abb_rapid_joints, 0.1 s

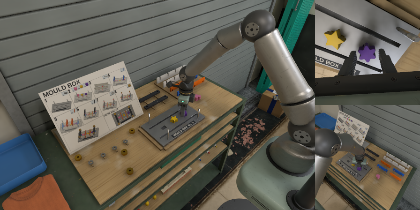R joints -3 38 5 107 -5 36 -19, 536 66 62, -1 1 -100, 51 -86 -1, 45. Torso joints 531. Camera -15 710 807, 59 -49 -64, -65 -76 0
MoveAbsJ [-3.2,38.1,5.3,106.8,-4.8,35.9,-19.3], vmax, fine, tool0;
g_MoveTo 45.2;
Set_torso [531.0];

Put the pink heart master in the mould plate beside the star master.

MoveAbsJ [-0.4,36.7,6.4,106.2,-5.6,37.6,-24.0], vmax, fine, tool0;
